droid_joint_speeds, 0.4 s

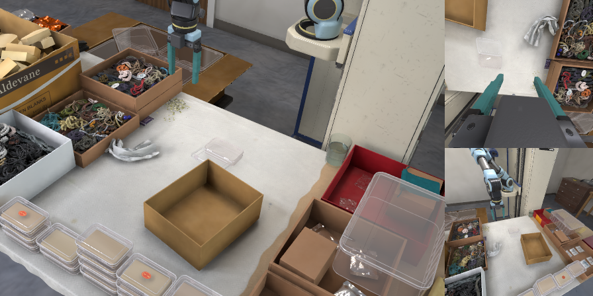R joints 65 44 61 104 -44 60 13, 635 -332 240, 0 0 -100, 0 -100 0, 68. Torso joints 682. Camera 1541 293 896, -68 -36 -64, -52 85 8

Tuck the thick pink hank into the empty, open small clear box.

[0.30, 0.18, -0.10, -0.15, -0.12, 0.00, -0.40, 0.15, 0.002]
